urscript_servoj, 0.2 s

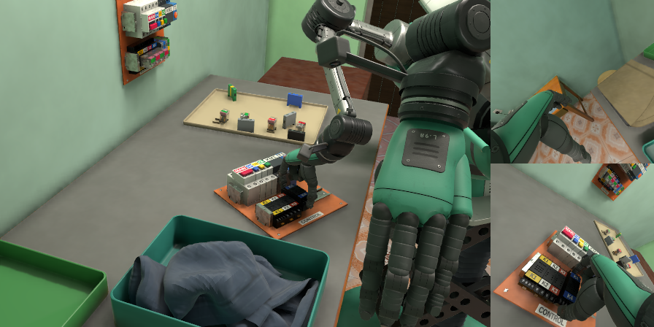R joints 125 -2 -113 101 91 -96 152, 430 38 44, 0 0 -100, 57 -82 0, 46, tips 15 4 124, 14 86 125, 7 45 62, -10 43 56, -22 42 51. L joints 131 78 -81 85 55 -111 55, 471 577 326, -1 1 -100, -42 -91 -1, 96, tips 15 12 123, 21 -106 124, 4 -106 125, -13 -107 122, -28 -104 102. Torso joints 167. Base. Camera 641 903 628, -9 -86 -50, -100 8 4
servoj([2.1771, -0.0275, -1.9730, 1.7638, 1.5825, -1.6825, 2.6583]) # right
rq_move(132) # right
set_thumb([0.015, 0.004, 0.124]) # right
set_index([0.014, 0.086, 0.125]) # right
set_middle([0.007, 0.045, 0.062]) # right
set_ring([-0.010, 0.043, 0.056]) # right
set_little([-0.022, 0.042, 0.051]) # right
servoj([2.2914, 1.3585, -1.4168, 1.4920, 0.9600, -1.9309, 0.9595]) # left
rq_move(0) # left
set_thumb([0.015, 0.012, 0.123]) # left
set_index([0.021, -0.106, 0.124]) # left
set_middle([0.004, -0.106, 0.125]) # left
set_ring([-0.013, -0.107, 0.122]) # left
set_little([-0.028, -0.104, 0.102]) # left
set_torso([0.167])
set_base([0.000, 0.000, 0.0000])

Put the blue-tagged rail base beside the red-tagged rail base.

servoj([2.1297, -0.0249, -1.9608, 1.7464, 1.5417, -1.7018, 2.6561]) # right
rq_move(172) # right
set_thumb([0.016, 0.019, 0.124]) # right
set_index([0.016, 0.071, 0.125]) # right
set_middle([0.007, 0.044, 0.063]) # right
set_ring([-0.010, 0.042, 0.056]) # right
servoj([2.2853, 1.3633, -1.4200, 1.4976, 0.9623, -1.9262, 0.9643]) # left
set_torso([0.169])
set_base([0.000, 0.000, -0.0001])
